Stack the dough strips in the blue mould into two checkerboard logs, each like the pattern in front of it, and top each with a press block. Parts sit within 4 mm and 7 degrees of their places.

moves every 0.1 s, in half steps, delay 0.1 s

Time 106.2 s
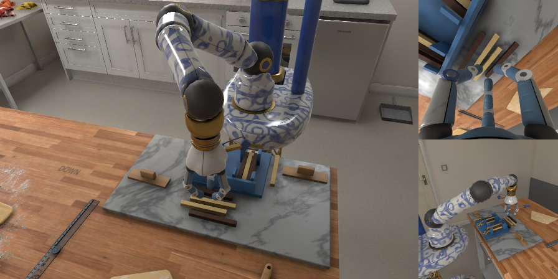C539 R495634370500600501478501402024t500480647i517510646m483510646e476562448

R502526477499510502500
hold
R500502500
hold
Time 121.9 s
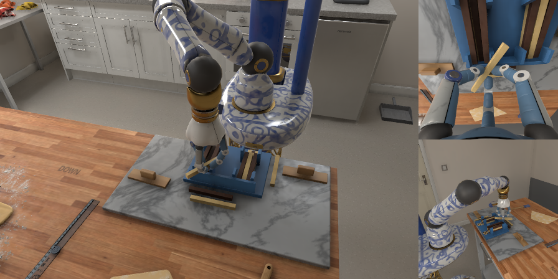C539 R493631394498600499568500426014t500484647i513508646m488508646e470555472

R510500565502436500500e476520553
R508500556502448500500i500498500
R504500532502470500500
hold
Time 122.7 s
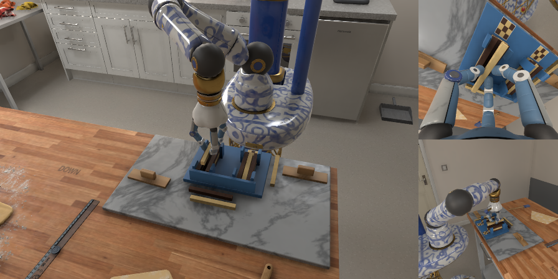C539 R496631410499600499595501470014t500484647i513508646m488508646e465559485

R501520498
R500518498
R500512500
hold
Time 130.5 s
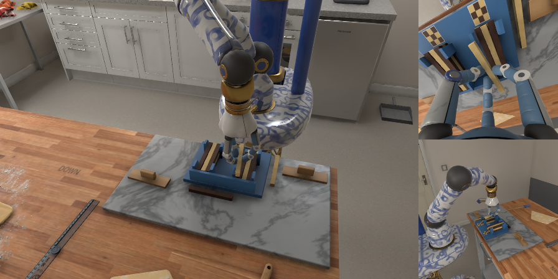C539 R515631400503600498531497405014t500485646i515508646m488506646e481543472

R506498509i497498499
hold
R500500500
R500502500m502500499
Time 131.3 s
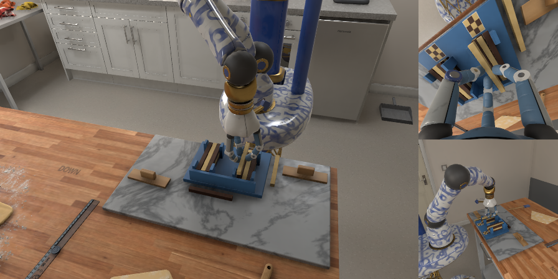C539 R517634402505600498522497403014t500485646i515508646m488506646e482541473

R500526500
R500516500
Rt500499500i499499499m499501500
Rt500496501i502501500m496503501
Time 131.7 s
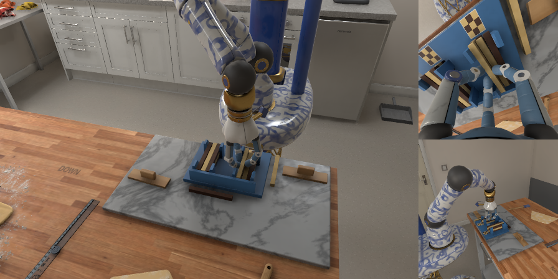C539 R517638403505600498522497403014t500485646i515508646m488506646e481543471

R498498500t500494501i504502500m494504501
Rt500494500i504503500m494504500
R498498500
Ri501501500m498501500
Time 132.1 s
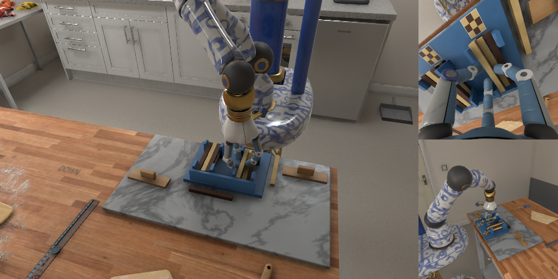C539 R516638403505600498522497403026t500479646i518510646m482510646e481543471

hold
hold
R500476500
R499450496500504500500
R490430486500514502500
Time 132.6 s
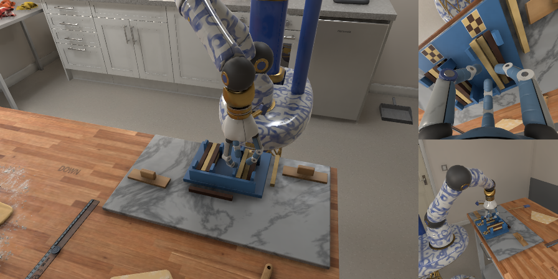C539 R516635402505600498522497402028t500478646i519511646m481511646e482542472

R481426474503526503500
R467438453503534503500
R455456435503540503500
R443476422503544503500
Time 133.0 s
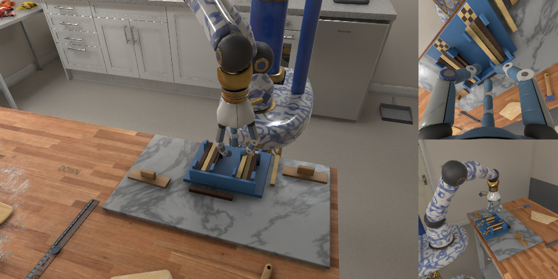C539 R511621395503600499502499400028t500478646i519511646m481511646e486538473

R439492414501546504500
R436500411501548504500
R437500415500546506500
R447500429500536506500
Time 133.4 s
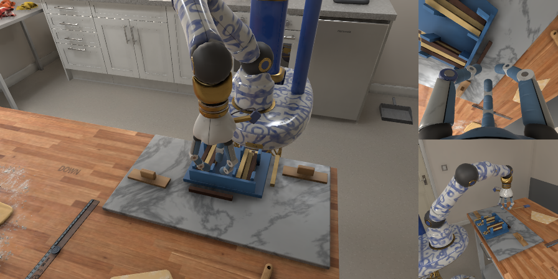C539 R498619378501600500468501405028t500478646i519511646m481511646e487543460

R462502448499524504500
R478502470499514502500
hold
hold
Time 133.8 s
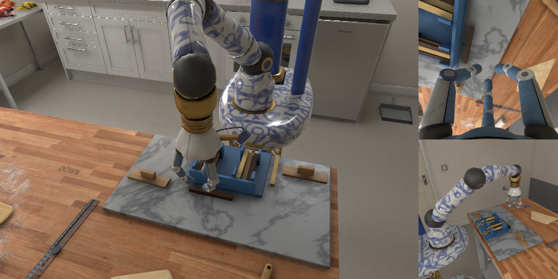C539 R491619368500600500453500412028t500478646i519511646m481511646e487549450

hold
R500472500500492500500
R503442503500482500500
R509420518500464500500
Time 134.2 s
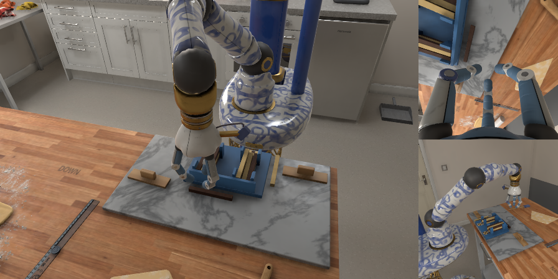C539 R491615368499600500457500410028t500478646i519511646m481511646e487549450

R515412535500444500500
R524426554500436500500
R533448572500436500500
R539472591502432500500
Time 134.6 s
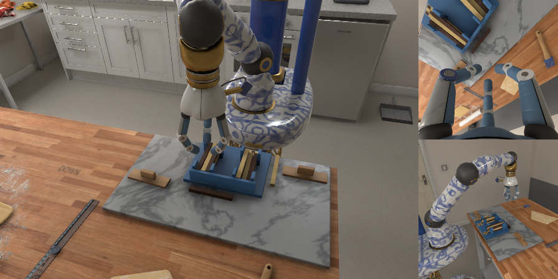C539 R495599377499600499495499400028t500478646i519511646m481511646e489543457

R544490602502428500500
R548498608502424500500
R547500606502428500500e477496588
R537502590504442499500
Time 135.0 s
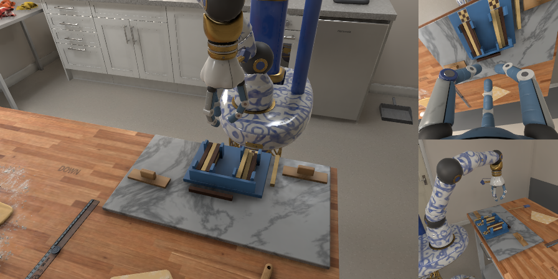C539 R505596399498600498547499412028t500478646i519511646m481511646e488536477

R528502569503458497500
R518500539503478497500
R508500515502492500500
R500502500
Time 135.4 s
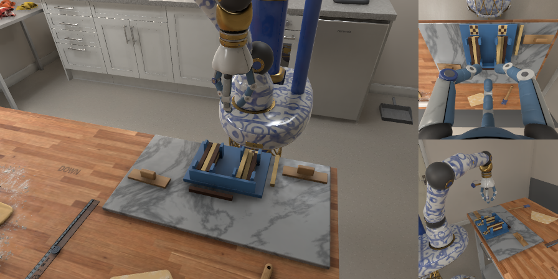C539 R510596411499600499568500426028t500478646i519511646m481511646e484537488

hold
R503500497
R518500483
R537500466
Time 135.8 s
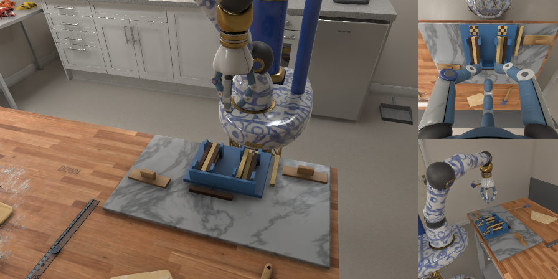C539 R510596410499600499568500427028t500478646i519511646m481511646e484537488

R559500446e530488439
R574500434e536492421
R578502427e540496414
R580504426
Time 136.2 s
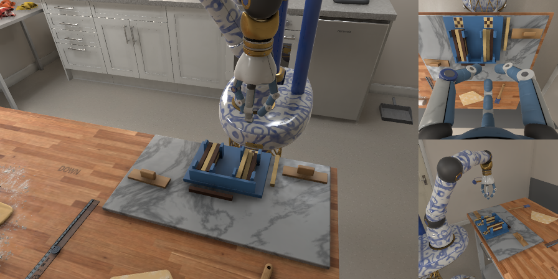C539 R523596398499600500568501427028t500478646i519511646m481511646e490535475

R580510426498500499500
R579518429
R572528432
R562538443
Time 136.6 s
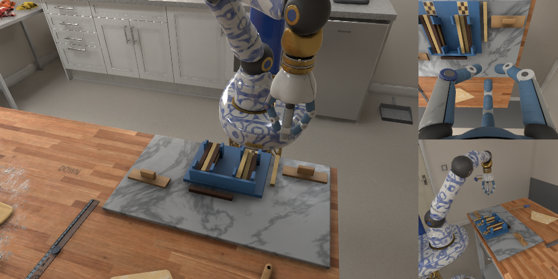C539 R540599383499600500568501427028t500478646i519511646m481511646e499537456

R542544461498502499500
R523544478
R508528492500500498500
R503510497
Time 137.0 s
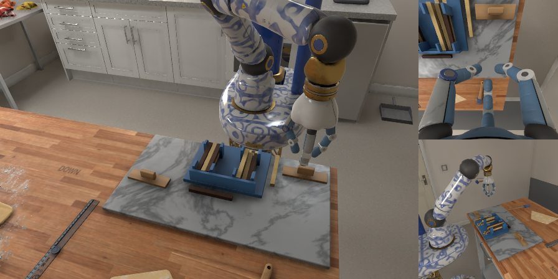C539 R548608375499600500567500426028t500478646i519511646m481511646e504542444

hold
hold
R475500508
R450500515
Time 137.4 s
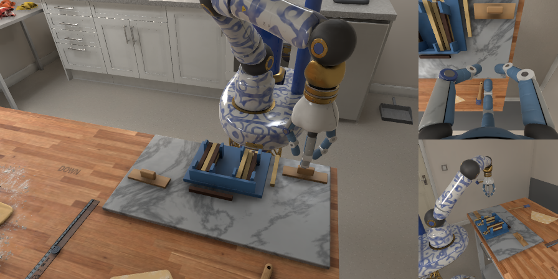C539 R548609375500600500568500426028t500478646i519511646m481511646e504543443

R423498523
R404498530
R395500535
R395500535
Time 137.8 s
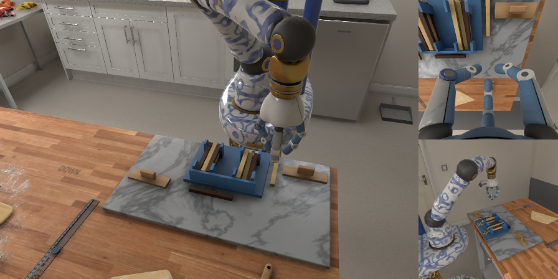C539 R531609380500600499568499426028t500478646i519511646m481511646e496541452

R397500532
R395500533
R395500533
R395500533
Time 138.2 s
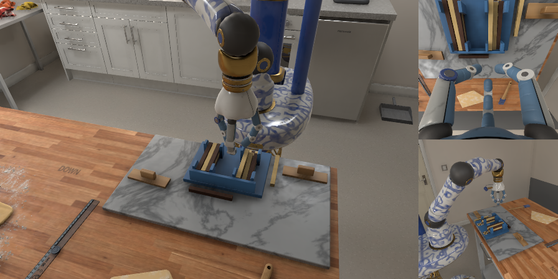C539 R505609389500600499568499426028t500478646i519511646m481511646e485541468

R395500533
R395500533
R395498533
R395498533
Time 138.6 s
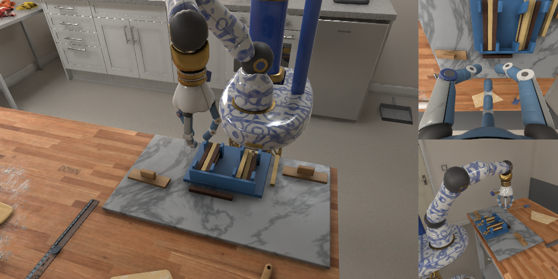C539 R485609395500600500568500426028t500478646i519511646m481511646e480543475

R397500532
R401500531499500502500
R416500525
R436500518
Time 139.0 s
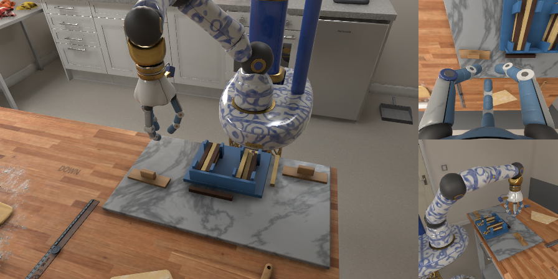C539 R463609402500600499568499426028t500478646i519511646m481511646e475547483

R468500510
hold
R500498500
hold
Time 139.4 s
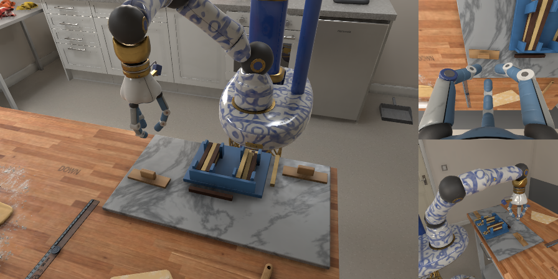C539 R457609404500600499568500426028t500478646i519511646m481511646e473549485

R504500499t500497500i502501500m498502500
R529500499500502500500
R555500498500504500500i502501500
R584500497500510500500e519478503
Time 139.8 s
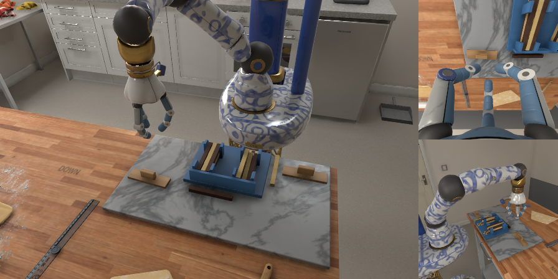C539 R461609404499600499567500426032t500475646i520512646m480512646e474548485

R604500496500518500500m499500500
R614500496501526498500
R617500497501530498500
R614500496500532498500
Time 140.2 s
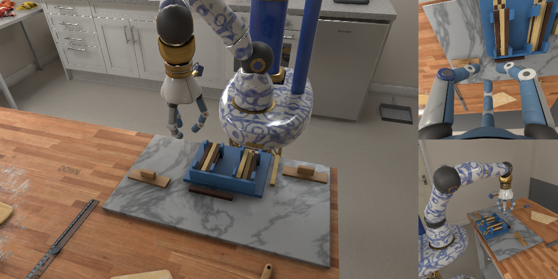C539 R483609403499600499555500417033t500475646i521512646m479512646e480541485

R614498496500534498500
R614498496501534498500
R616500493501532498500e554470476
R616500493500532498500e554474476
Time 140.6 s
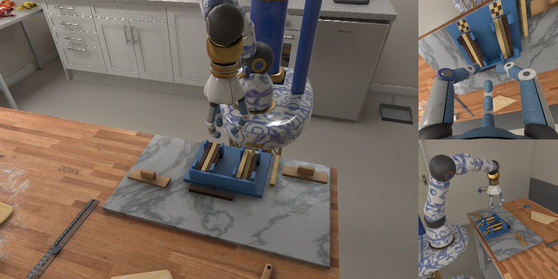C539 R508609402499600500534500406033t500475646i521512646m479512647e492533481

R614500496500532498500
R614504496500532498500
R614510494500532500500
R610522493500532498500
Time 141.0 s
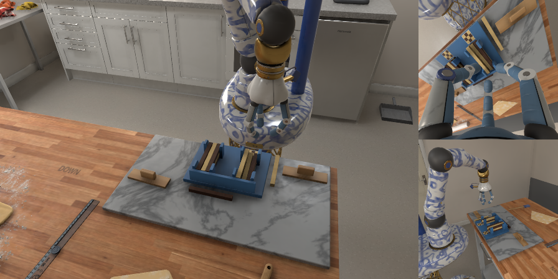C539 R532610401499600500511500401033t500475646i521512646m478512647e505527476

R601532493500530498500
R590546496500530498500
R575560495500528498500
R557574496500528498500
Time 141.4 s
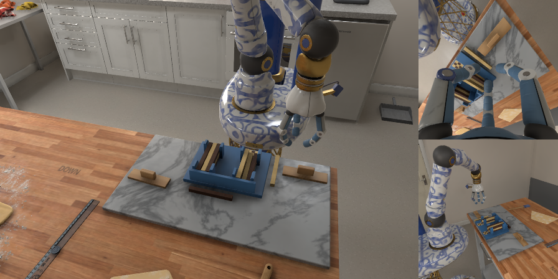C539 R553618400499600500489500401033t500475646i521512646m478512647e515526467

R541582498498526499500
R524578498498520499500e491528447
R512564499500514498500e475532451
R502536500e480522470
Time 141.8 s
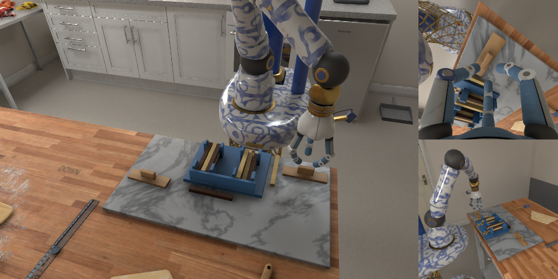C539 R561635399499600500472500404033t500475646i521512646m478512646e516531455

R500512500e491508490
R500500502498500500500e498500500
hold
hold
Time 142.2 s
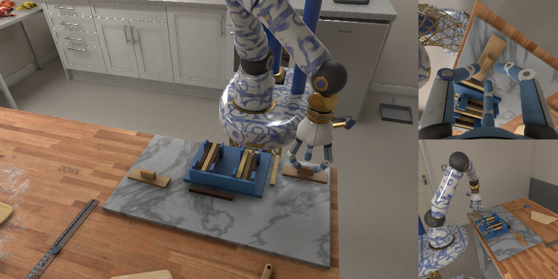C539 R561638399499600499470499405033t500475646i521512646m478512646e514534451

R502506500
R504516501e490512486
R502524501e484520477
R500528500t500502500i498499500m502499500
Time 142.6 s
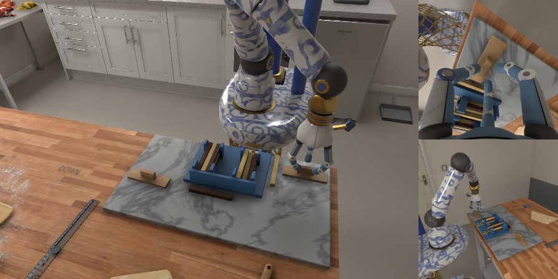C539 R562640399499600499470499405033t500475646i521512646m478512646e513535449

R500522500t500507500i496498500m504498500
R500512500t500509500
Rt500504500i496498500m504498500
Rt500504500i496497500m504498500
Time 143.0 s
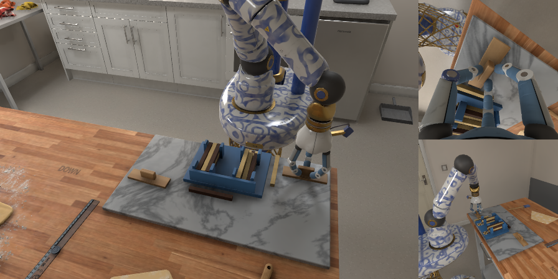C539 R562644399499600499470499405024t500482646i518511647m482511647e511537446

R500500500t500499500i496497500m504497500
Rt500502500i498498499m502498499
R500496500t500505498i495496497m505496497
R500478500500498500500t500508497i494496496m506496496
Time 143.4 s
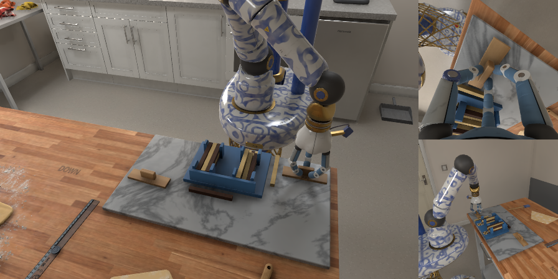C539 R562644399499600499470499405020t500482647i515509647m485509647e511537446

R496454499500496500500t500509497i494496497m506495497
R482434502500484500500m504496498
R464426505500468500500t500507497i495495498m505496498
R439440511500450500500
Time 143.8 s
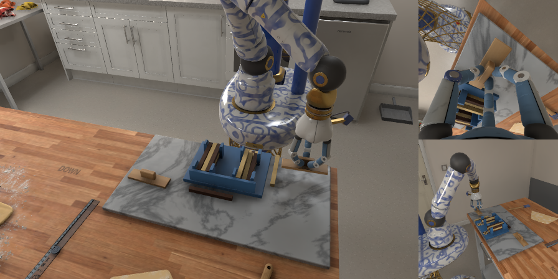C539 R559633399500600499478499402015t500483647i512509645m488509645e510534451

R417458515502438500500
R403478516502430500500
R397492516500428500500
R395500516500428502500m501495499e412542543
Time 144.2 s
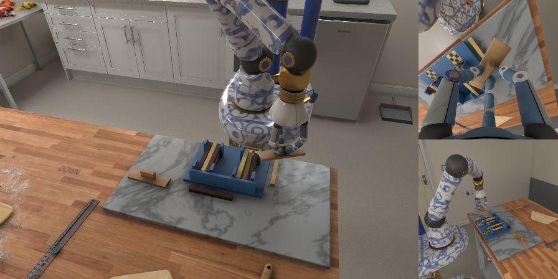C539 R541625402500600499524499403013t500483647i510509645m490509645e497535463

R395502518500428502500e414550542
R395502516500428502500e419552547
R395502518500428502500m503496498e428554549
R395504518500428502500e434558550
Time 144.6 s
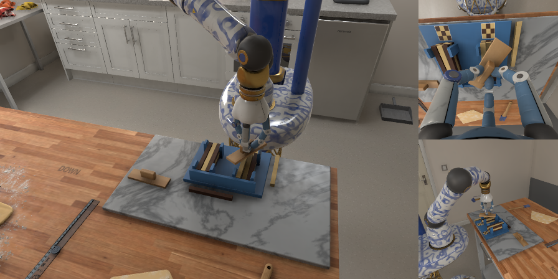C539 R518625406500600498569499428013t500483647i510509645m489508645e479544473

R399506515500432502500e443558545
R415508513500446502500
R436510510500462502500
R467508506500480502500
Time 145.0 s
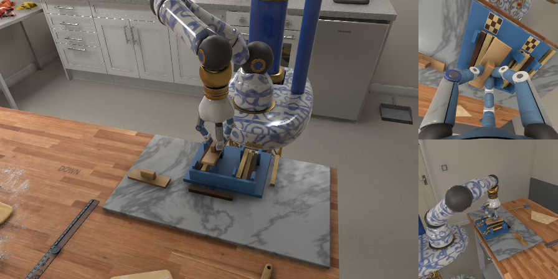C539 R499627409500600499593500464013t500483647i510509645m490509645e467556484

hold
hold
hold
R500508500502500501500
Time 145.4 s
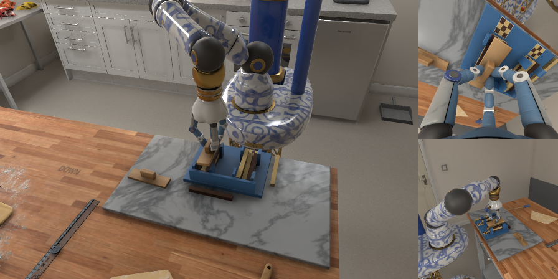C539 R496628410499600499595501470013t500483647i510509645m490509645e465558485

R498516500502498501500
R500516500
R500510500
R500508500
